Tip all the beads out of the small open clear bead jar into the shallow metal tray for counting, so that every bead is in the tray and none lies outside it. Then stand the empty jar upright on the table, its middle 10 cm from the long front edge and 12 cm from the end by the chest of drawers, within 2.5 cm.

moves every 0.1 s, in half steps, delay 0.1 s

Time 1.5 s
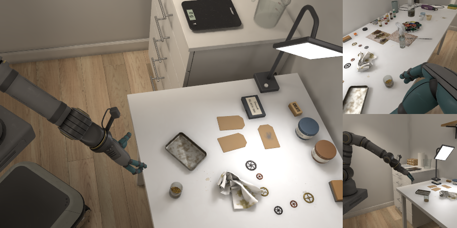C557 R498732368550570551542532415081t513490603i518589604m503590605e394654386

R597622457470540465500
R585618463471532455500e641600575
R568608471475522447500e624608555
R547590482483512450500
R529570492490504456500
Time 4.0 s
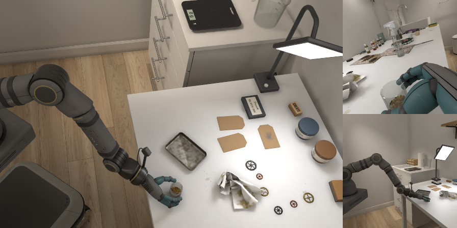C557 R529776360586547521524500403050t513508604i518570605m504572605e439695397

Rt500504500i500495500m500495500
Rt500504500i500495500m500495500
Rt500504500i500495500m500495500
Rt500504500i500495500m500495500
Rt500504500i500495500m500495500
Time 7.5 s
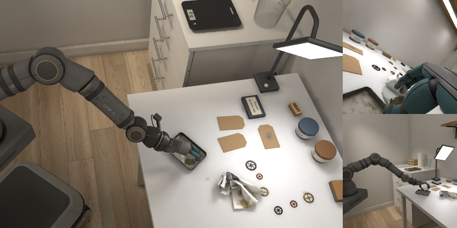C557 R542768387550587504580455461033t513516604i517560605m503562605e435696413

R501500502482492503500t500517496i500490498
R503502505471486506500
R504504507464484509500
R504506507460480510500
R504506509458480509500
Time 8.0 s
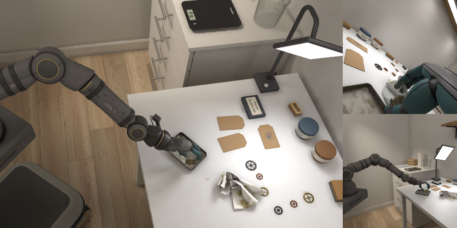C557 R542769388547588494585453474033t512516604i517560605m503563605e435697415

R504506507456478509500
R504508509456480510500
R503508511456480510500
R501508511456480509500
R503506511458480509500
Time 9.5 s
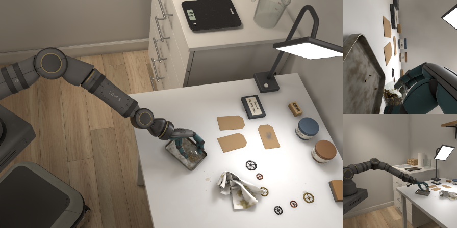C557 R543771391543572445589475538033t512516604i517560605m503563605e433707425

R497498510469484506500
R497500510467484507500
R497500510467484507500
R498500508462482508500
R498502508460482510500
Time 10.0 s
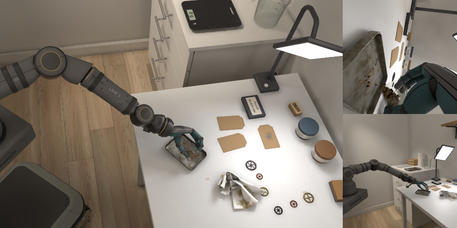C557 R543771393547560435585490552033t512516604i517560605m503563606e431710428

R496502507458480509500
R496500507456480510500
R495502509456478510500
R496502507458480509500
R496502505462482508500
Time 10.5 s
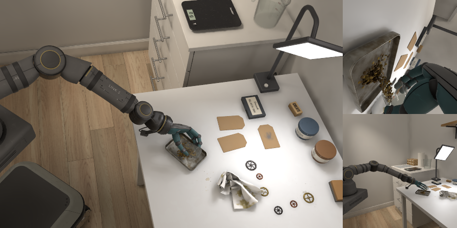C557 R542771394553543427577513563033t512516604i517560605m503563605e430713430

R497502503469486506500
R498500501
hold
R500500500496498501500
R500500500
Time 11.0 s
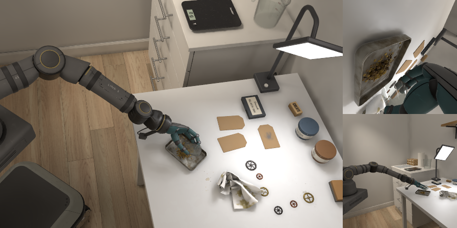C557 R542771394557533425571526565033t512516604i517560605m503563605e428716432

hold
hold
R497480503518508497500
R495460509538518492500
R489446518560526486500
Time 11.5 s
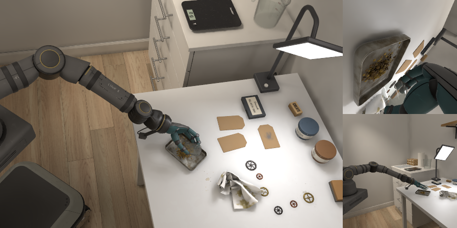C557 R542770395556535425572524565033t512516604i517560605m503563605e428715432

R482446528571530483500
R475454539580532483500
R469462543581532483500
R467472545585532484500e471450515
R464478548586532482500e469456516
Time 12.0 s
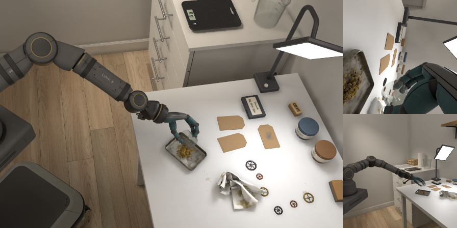C557 R538761401548564439585484551033t512516604i517560605m503563606e426702433

R463484550585530484500e470458512
R463486550585530484500
R461490549587528487500
R462494547586528489500
R462498547588526489500
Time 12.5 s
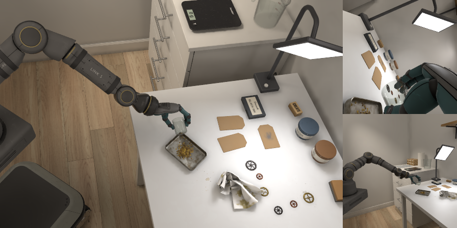C557 R530759412547585475588455513033t512516604i517560605m503563606e420693436

R462500547588526491500
R464504546588526491500
R465506544587526493500
R465512542587526495500
R468516539588526496500
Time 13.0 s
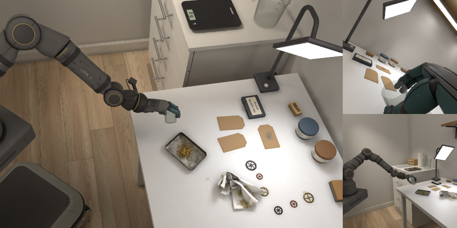C557 R523760423553583518583454468033t512516604i517560605m503563606e417685432

R469522537588528498500e511486476
R472528534587528499500e517496478
R475536530587528499500e524506480
R478548527583526500500e531518479
R484560520564520501500e534534489
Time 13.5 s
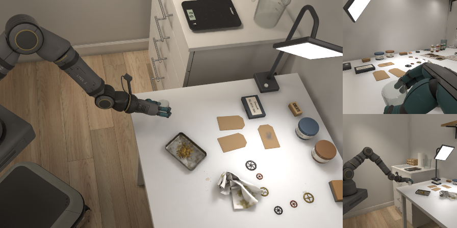C557 R518764431561560552573484433033t512516604i517560605m503563606e419682428

R487568515539512501500
R493560509
R495546503
R499526502
hold
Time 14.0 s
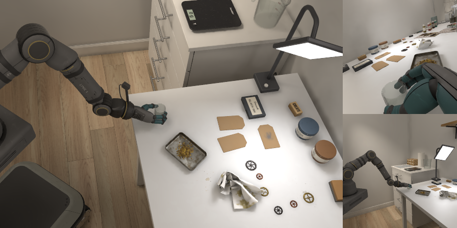C557 R516775434565547560567500426033t512516604i517560605m503563606e425689427

hold
hold
R498500499t501513498i500491499m500495499
Rt500504500i500497500m500498500
Rt500499500i500501500m500501500
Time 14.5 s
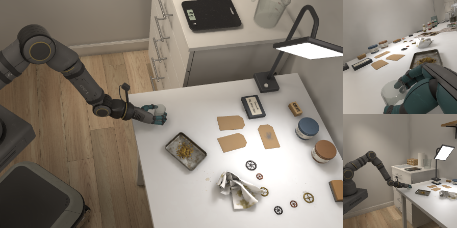C557 R516776434565547560568500426033t513516604i518560606m503563606e425690427

Rt500499500
Rt500499500i500502500m500502500
R499500498t500498500i500502500m500503500
R494496492t500495500i500507500m500506500
R485490486t500489500i500512500m500510500
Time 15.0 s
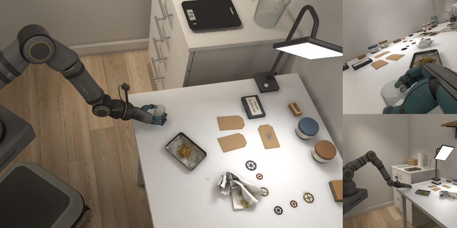C557 R515776434565547560568500426039t513513605i518563606m503566606e425690427

R475478477497500503500t500485500i500516500m500514500
R467466470493500509500t500483500i500518500m500517500
R464446467486500515500t500484498i500513499m500516499
R464430465480500521500i500510498
R467416468476500527500
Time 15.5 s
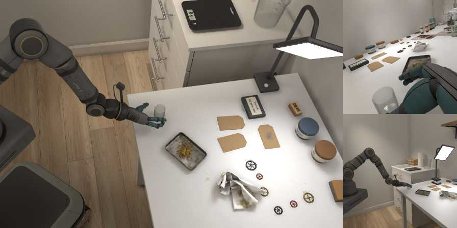C557 R510770429563553557567500426081t513492604i518585606m503586606e422683425

R472408474475500528500
R479412480478500525500
R483424487482500520500
R490450493
hold
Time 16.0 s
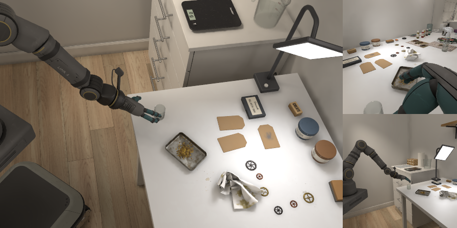C557 R505754424552570548567500426081t512489603i518588605m503590605e409667420

R500490500
hold
hold
hold
hold
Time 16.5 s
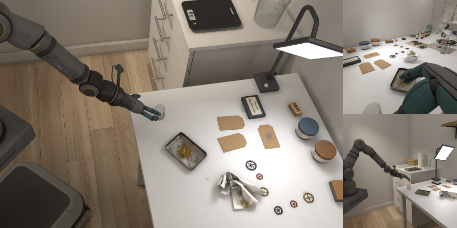C557 R504752423551572547568500426081t512489603i518588605m503590605e406665420

hold
hold
hold
hold
R500500500
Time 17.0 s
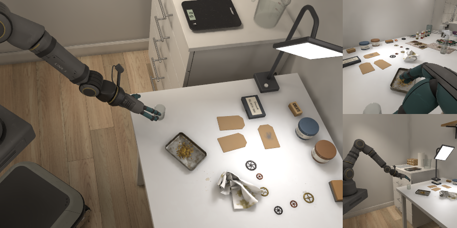C557 R504752423551572547567500426081t512489603i518588605m503590605e406665421

hold
hold
hold
hold
hold
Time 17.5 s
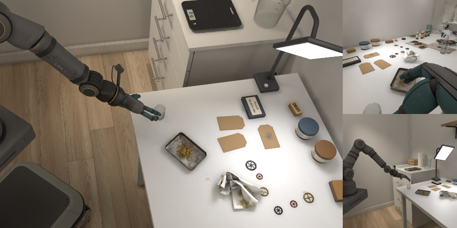C557 R504752423551572547567500426081t512489603i518588605m503590605e406665420

hold
hold
hold
hold
hold
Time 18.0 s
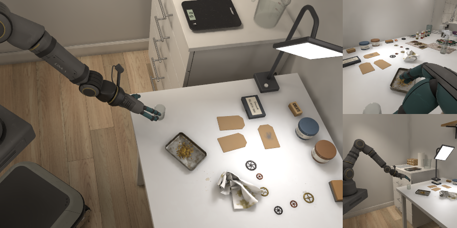C557 R504752423551572547567500426081t512489603i518588605m503590605e406665420

hold
hold
hold
hold
hold
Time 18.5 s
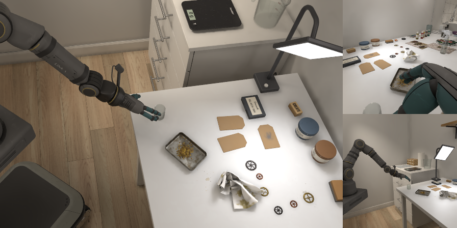C557 R504752423551572547567500426081t512489603i518588605m503590605e406665420

hold
hold
hold
hold
hold
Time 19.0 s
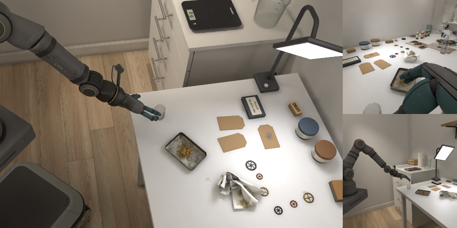C557 R504752423551572547567500426081t512489603i518588605m503590605e406665420

done
